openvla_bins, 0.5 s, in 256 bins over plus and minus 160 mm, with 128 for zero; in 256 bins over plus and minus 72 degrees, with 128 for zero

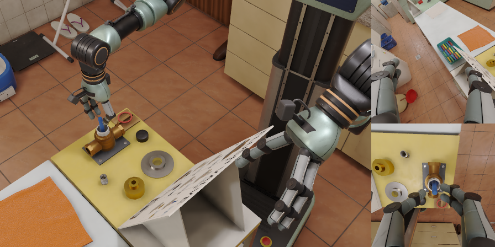R -243 -19 1178, -5 67 74, -76 -51 41, 27, tips 0 -23 145, 12 21 147, -12 22 147. L 116 98 641, -64 74 23, -25 -48 84, 126, tips 0 75 145, 12 -74 147, -12 -74 147. Base. Camera 1036, 1 -64 -77

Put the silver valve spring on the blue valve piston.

136 182 79 106 115 143 58 128 128 128 128 128 128 128 128 128 128 128 128 128 128 128 255 128 128 128 128 128 128 128 128 128 128 128 128
